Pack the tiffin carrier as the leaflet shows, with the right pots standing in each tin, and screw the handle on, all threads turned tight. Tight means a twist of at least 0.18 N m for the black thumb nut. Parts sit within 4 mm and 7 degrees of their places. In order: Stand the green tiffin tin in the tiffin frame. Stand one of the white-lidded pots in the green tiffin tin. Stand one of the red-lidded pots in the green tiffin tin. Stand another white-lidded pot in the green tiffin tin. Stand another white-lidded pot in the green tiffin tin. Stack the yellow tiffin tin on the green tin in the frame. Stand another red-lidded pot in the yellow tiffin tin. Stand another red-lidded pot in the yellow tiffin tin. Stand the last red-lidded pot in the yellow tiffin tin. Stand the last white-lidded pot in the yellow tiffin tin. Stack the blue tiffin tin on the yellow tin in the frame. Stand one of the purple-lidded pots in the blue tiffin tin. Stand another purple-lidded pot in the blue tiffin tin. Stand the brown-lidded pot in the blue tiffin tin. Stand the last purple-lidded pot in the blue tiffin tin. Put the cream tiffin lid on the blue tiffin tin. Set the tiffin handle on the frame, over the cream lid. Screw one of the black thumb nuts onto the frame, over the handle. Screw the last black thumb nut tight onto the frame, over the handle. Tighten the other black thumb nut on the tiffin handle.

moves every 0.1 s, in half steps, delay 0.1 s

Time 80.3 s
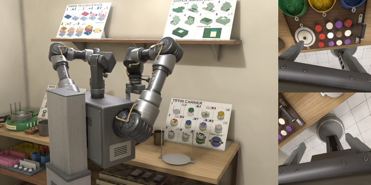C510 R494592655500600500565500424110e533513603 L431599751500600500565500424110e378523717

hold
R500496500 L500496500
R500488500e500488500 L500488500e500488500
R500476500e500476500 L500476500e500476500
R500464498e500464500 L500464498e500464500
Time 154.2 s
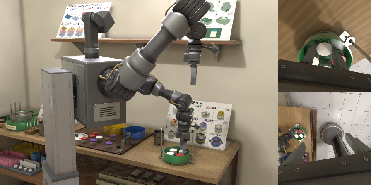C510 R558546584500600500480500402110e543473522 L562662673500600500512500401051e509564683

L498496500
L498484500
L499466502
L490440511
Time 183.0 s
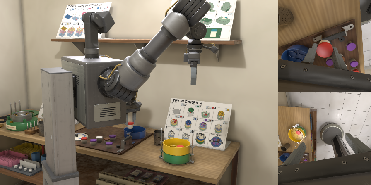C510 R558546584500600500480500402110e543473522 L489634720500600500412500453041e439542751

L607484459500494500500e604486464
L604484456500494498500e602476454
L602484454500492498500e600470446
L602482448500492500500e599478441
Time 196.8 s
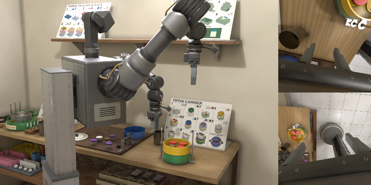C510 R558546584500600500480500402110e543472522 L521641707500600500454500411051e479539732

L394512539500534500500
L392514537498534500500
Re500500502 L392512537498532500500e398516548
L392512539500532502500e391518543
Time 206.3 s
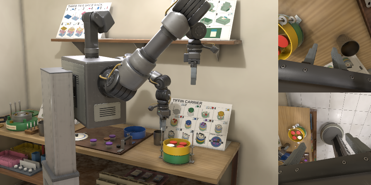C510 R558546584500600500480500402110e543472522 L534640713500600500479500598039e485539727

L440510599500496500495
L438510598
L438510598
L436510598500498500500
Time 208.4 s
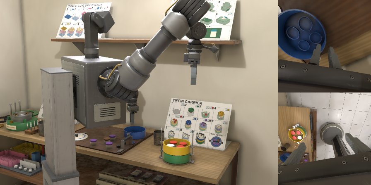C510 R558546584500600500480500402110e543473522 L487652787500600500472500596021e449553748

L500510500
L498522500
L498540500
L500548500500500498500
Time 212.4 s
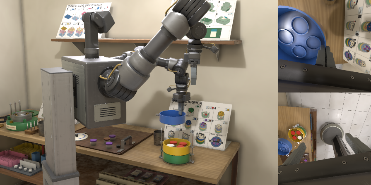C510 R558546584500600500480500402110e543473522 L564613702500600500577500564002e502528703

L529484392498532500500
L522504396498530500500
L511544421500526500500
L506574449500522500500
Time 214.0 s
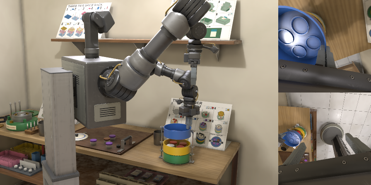C510 R558546584500600500480500402110e543473522 L570628676500600500592500538002e511537684

hold
hold
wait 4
L498498499
hold
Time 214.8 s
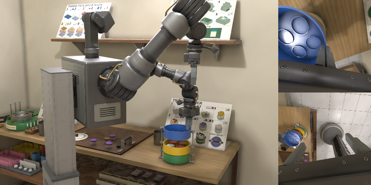C510 R558546584500600500480500402110e543473522 L570629676500600500592500538002e511538683

L498498500
hold
hold
L500512500
L500526500
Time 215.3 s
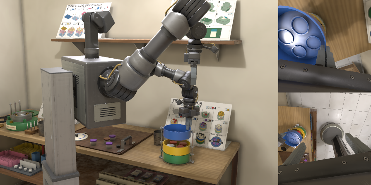C510 R558546584500600500480500402110e543473522 L570629676500600500592500538002e511538683

L498538499
L500538500
L498534499
L498522500
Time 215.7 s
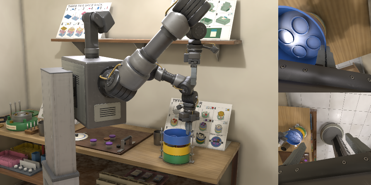C510 R558546584500600500480500402110e543473522 L570637676500600500592500538002e512543682

hold
L500502498
L500500498
hold
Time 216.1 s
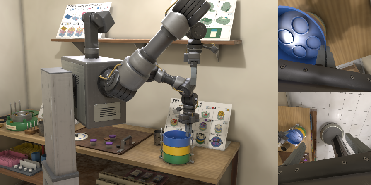C510 R558546584500600500480500402110e543473522 L570639676500600500592500538002e512545682

hold
L500500500500500500514
hold
hold
hold
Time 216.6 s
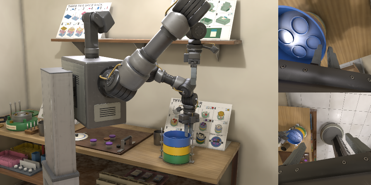C510 R558546584500600500480500402110e543473522 L570639676500600500592500538016e512545682

L498490500
L498474500
L493448504
L478422510500500500503
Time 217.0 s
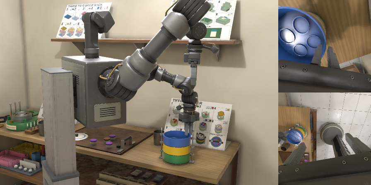C510 R558546584500600500480500402110e543473522 L570636676500600500592500538016e512543682

L455420526500500500506
L425450539
L405486548500498500504
L395512551
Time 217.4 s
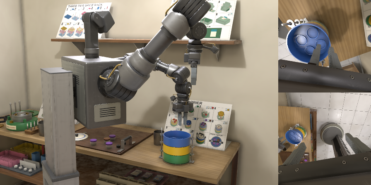C510 R558546584500600500480500402110e543473522 L559623681500600500592500538026e506530696

L393526549499500502503
L391532543499500502500
L390532538500500502504
L391530533
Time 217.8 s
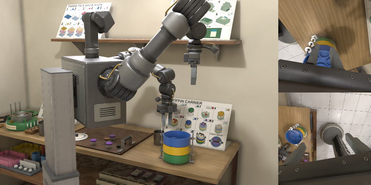C510 R558546584500600500480500402110e543473522 L540627690500600500592500539029e493529718

L390530531498500500504
L388530532498498500500e429510563
L387532528500498502503
L388530523
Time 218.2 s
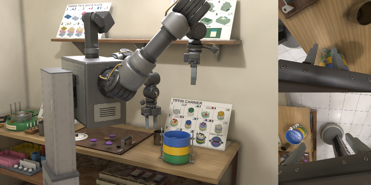C510 R558546584500600500480500402110e543473522 L515634698501600500592499539040e479532732

L385530520500500502504
L388530522498500500500
L388530522498500500504
L388530522e402548545
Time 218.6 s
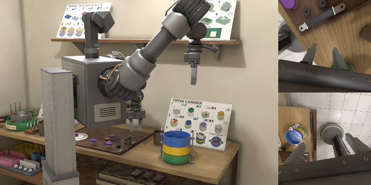C510 R558546584500600500480500402110e543473522 L492641702500600500592500540048e464537742

L385530520500500500503e392554537
L388530522e390544529
L388532522500498502504e383544525
L394534520e377544518
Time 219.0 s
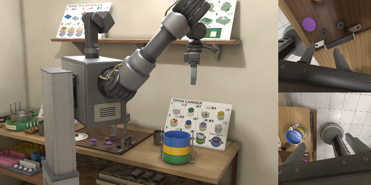C510 R558546584500600500480500402110e543473522 L468647707500600500592500540055e442546750

L413534515
L445534510
L477526506
L494514501
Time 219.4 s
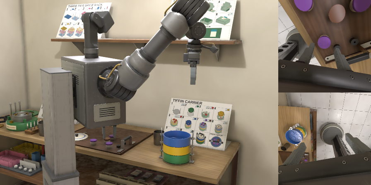C510 R558546584500600500480500402110e543473522 L453654709500600500592500540055e422553752

hold
hold
hold
L498508500
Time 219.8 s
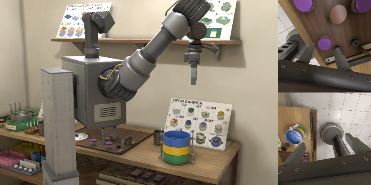C510 R558546584500600500480500402110e543473522 L453655709500600500592500540055e421554752

L500518500
L500532502
L502540501
L500538500
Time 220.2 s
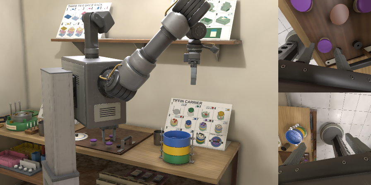C510 R558546584500600500480500402110e543473522 L453658710500600500592500540055e422556752

L500526500
L500512500
hold
L500500498500500498500
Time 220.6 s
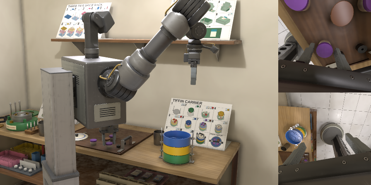C510 R558546584500600500480500402110e543473522 L453664710499600500592501540055e422560751

L500500500500500498460
L498500500500500500460
L500500500500500500460
L500500498500500500460
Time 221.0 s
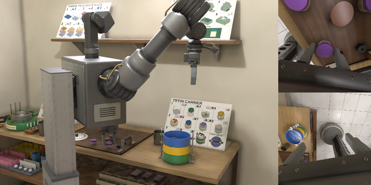C510 R558546584500600500480500402110e543473522 L453664710500600500592500540052e422560751

L500500500500500500490
L500500500500500500490
L500498500500500500490
L500484500
L502464500
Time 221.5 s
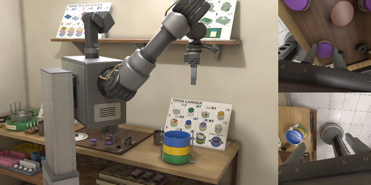C510 R558546584500600500480500402110e543473522 L453664710500600500592500540041e422560751

L514432497
L527410493e528446505
L550406488e559440504
L572418482500502502500e588442497
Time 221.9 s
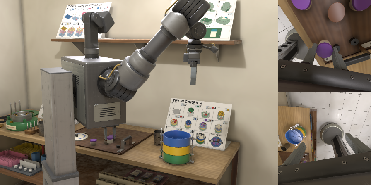C510 R558546584500600500480500402110e543473522 L455652709501600500592499540041e423553752

L594434479
L603450477
L607460476
L609464475
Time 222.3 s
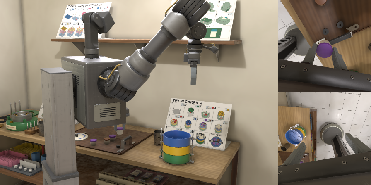C510 R558546584500600500480500402110e543473522 L473638705500600500592500540041e442543750

L609464475
L611464475
L609464475501502498500
L609464473e581468451
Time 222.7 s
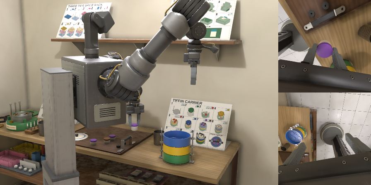C510 R558546584500600500480500402110e543473522 L495631700500600500592501540041e461537743

L608464471e581456443
L606464470e577454438
L607464467e572460435
L604464464
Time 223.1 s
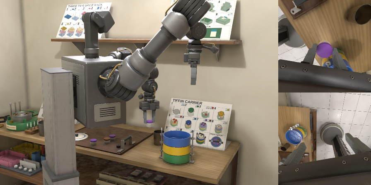C510 R558546584500600500480500402110e543473522 L517623694500600500592500539041e478529732

L601464459500502500500
L597470451
L586498446
L571532447
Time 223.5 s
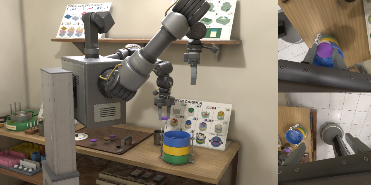C510 R558546584500600500480500402110e543473522 L538616686500600500592500538041e492524718

L545572464
L521594485
L504590499500500498500
L499566502
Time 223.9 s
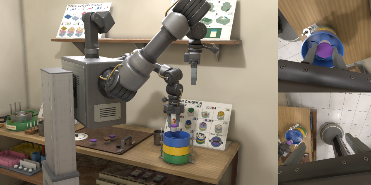C510 R558546584500600500480500402110e543473522 L549628678499600500593501538041e501533707

L497544503
L498528499
L500514498
hold
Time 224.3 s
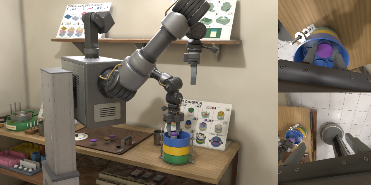C510 R558546584500600500480500402110e543473522 L548639678500600500593500538041e502541706

hold
hold
hold
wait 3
L500502502500500500510
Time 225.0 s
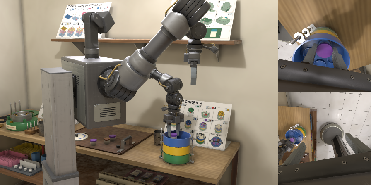C510 R558546584500600500480500402110e543473522 L549639678500600500593500538041e502541706

hold
hold
L500502500
hold
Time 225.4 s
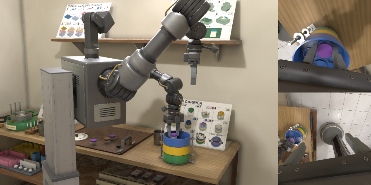C510 R558546584500600500480500402110e543473522 L549639678500600500593500538041e502541706

hold
hold
hold
L500490500
L500474500
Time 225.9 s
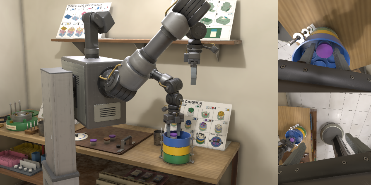C510 R558546584500600500480500402110e543473522 L549639678500600500593500538051e502541706

L497448505
L492420510
L478420528
L458444554500498500500
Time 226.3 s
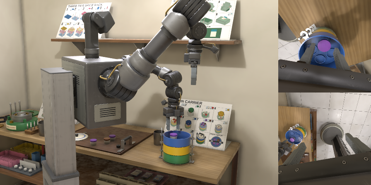C510 R558546584500600500480500402110e543473522 L548627680501600500593499538051e500535708

L438480575
L427510580
L419528580500498502500
L413532573500496502500
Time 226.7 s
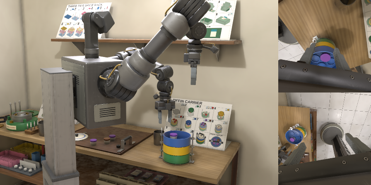C510 R558546584500600500480500402110e543473522 L537624692501600500592499539051e490529721

L411532565
L408530562498498500500
L406532560498498500500
L404532561500498500500
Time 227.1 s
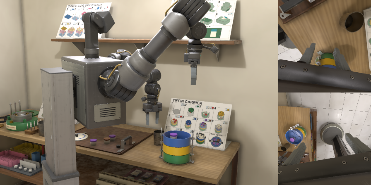C510 R558546584500600500480500402110e543473522 L517631708500600500591500541051e474533736

L403532559500498500503
L405530556500498500500
L405530556500496502500
L405530556
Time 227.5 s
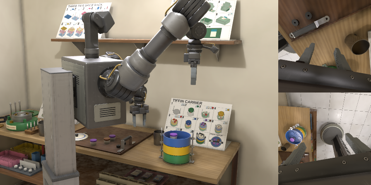C510 R558546584500600500480500402110e543473522 L497637720501600500591500542054e455537746

L405530556
L403532557500498500500
L403532557
L405532556500498500500
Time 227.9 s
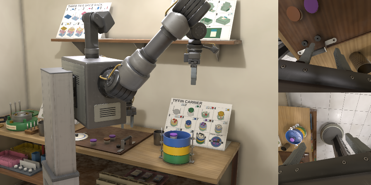C510 R558546584500600500480500402110e543473522 L478644731500600500590500544054e433542752

L407532556500498500500
L408534554500496500500
L426534543
L457534525
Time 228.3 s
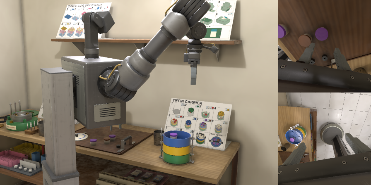C510 R558546584500600500480500402110e543473522 L461650741500600499589500545054e412545753

L482526511
L497512503
hold
hold
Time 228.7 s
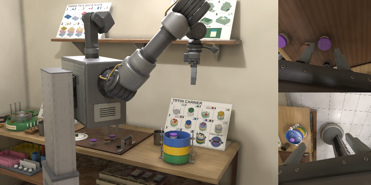C510 R558546584500600500480500402110e543473522 L455655745500600499589500546054e407547752

hold
hold
hold
hold
hold
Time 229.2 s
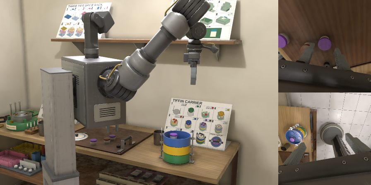C510 R558546584500600500480500402110e543473522 L455655745500600500589500546054e407547752

hold
hold
L502508500
L502518500
L500532500
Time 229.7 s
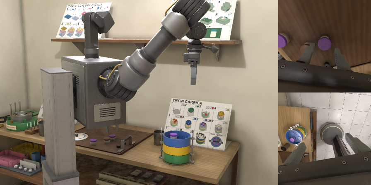C510 R558546584500600500480500402110e543473522 L455655745500600500589500546054e408548752

L498540500
L500538500
L500526500502500500500
L500514500
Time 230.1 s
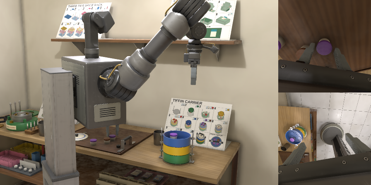C510 R558546584500600500480500402110e543473522 L455663745500600500589500546054e411551752

hold
hold
L498498499500500500460
L498500499500500500460
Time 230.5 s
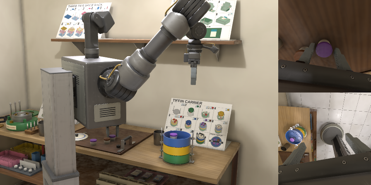C510 R558546584500600500480500402110e543473522 L456664745500600500589500546054e412552752

L500500500500500500460
L500500500500500500460
L500496500500500500490
L500482500500500500490
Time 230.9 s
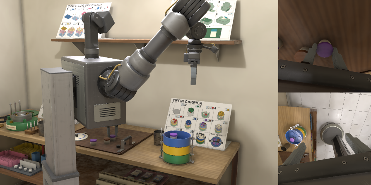C510 R558546584500600500480500402110e543473522 L455664745500600500589500546041e412552752

L504462499500500500490
L515434492
L527412483
L548410470
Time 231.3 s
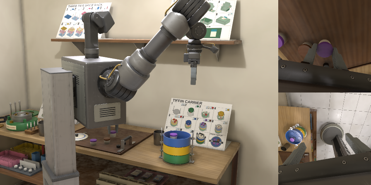C510 R558546584500600500480500402110e543473522 L457655744501600500589499546041e409549752

L569422456
L588446447
L597462441e609476500
L599474441e616476494
